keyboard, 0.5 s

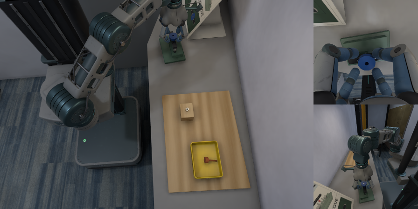R 29 707 653, -1 100 0, -70 0 -71, 47, tips 0 -33 157, 32 0 157, 0 33 158, -33 0 157. Base. Camera 810, -6 91 41, 100 6 0

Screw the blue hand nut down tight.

> q4 x1
